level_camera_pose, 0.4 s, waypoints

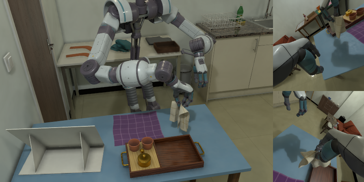R 228 731 1107, -1 100 1, 100 1 10, 0, tips 22 42 153, 31 62 154, 6 61 155. L 379 742 1367, 0 100 0, -21 0 98, 45, tips 21 -25 153, 30 -90 155, 6 -91 154. Base. Camera 944, -2 50 87, 100 4 0
R557683527499600501600501510000t500500500i500500500m500500500 L595685592500600500479500598045t500500500i500500500m500500500 B500500500

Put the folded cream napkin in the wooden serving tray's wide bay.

R535682494499600500599501512000t502518494i498489496m500494497 Li500500501
